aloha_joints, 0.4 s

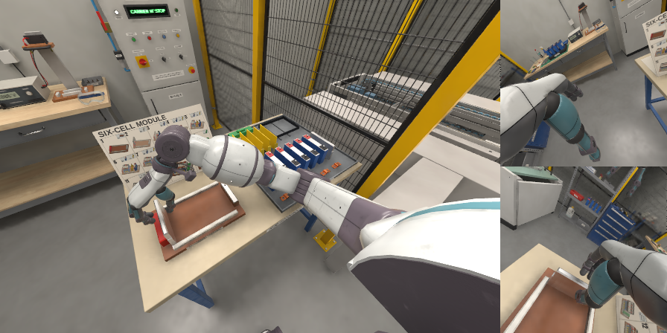R joints 64 24 -50 113 74 -83 -27, 541 95 125, 0 4 -100, -10 99 4, 37, tips 21 30 153, 30 87 154, 6 87 154. L joints 61 119 -41 135 77 -53 57, 456 519 329, 1 0 -100, -94 -34 0, 119, tips 21 13 152, 30 -130 154, 6 -130 154. Torso joints 507. Base. Head -28 46. Camera 169 -37 618, 61 -33 -72, -47 -88 0
[1.059, 2.085, -0.721, 2.355, 1.348, -0.922, 0.995, 1.00, 0.021, 0.013, 0.152, 0.030, -0.130, 0.154, 0.006, -0.130, 0.154, 1.120, 0.412, -0.874, 1.970, 1.290, -1.450, -0.470, 0.31, 0.021, 0.030, 0.153, 0.030, 0.087, 0.154, 0.006, 0.087, 0.154, 0.507, 0.000, 0.000, 0.000, -0.488, 0.802]

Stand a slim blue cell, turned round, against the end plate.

[1.059, 2.085, -0.720, 2.356, 1.348, -0.923, 0.996, 1.00, 0.021, 0.013, 0.152, 0.030, -0.130, 0.154, 0.006, -0.130, 0.154, 1.096, 0.515, -0.791, 2.084, 1.241, -1.443, -0.267, 0.31, 0.021, 0.029, 0.153, 0.030, 0.086, 0.154, 0.006, 0.087, 0.154, 0.507, 0.000, 0.000, 0.000, -0.488, 0.802]
